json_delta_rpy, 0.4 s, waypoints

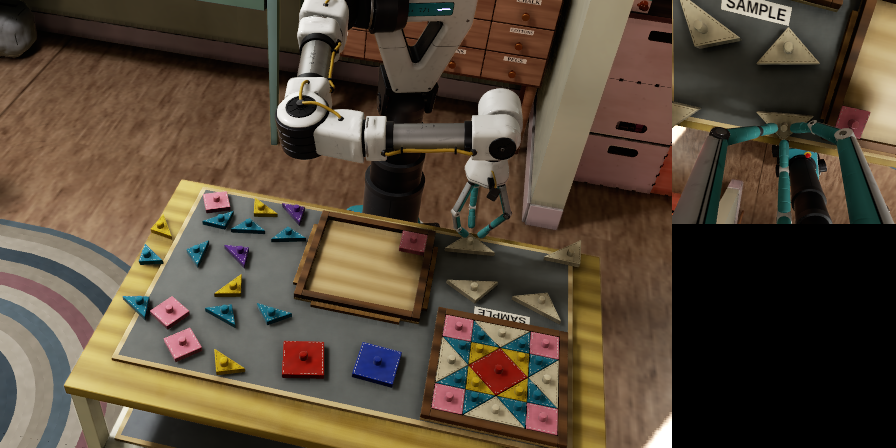R 470 50 880, 0 0 -100, -61 -79 0, 22, tips 0 -18 200, 15 9 199, -15 9 200. Base. Camera 1578 -434 1992, -71 13 -69, 13 99 5

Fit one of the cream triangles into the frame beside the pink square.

{"arm": {"position": {"x": 0.0, "y": 0.8, "z": -28.3}, "rotation": {"roll": 0.1, "pitch": 0.1, "yaw": 0.5}, "grip": 0.12, "thumb": {"thumb_x": 0.0, "thumb_y": 0.8, "thumb_z": 0.1}, "index": {"index_x": 0.1, "index_y": 0.0, "index_z": -0.1}, "middle": {"middle_x": 0.1, "middle_y": -0.1, "middle_z": 0.1}}, "base": {"forward": 0.0, "left": 0.3, "turn_left": 0.0}}
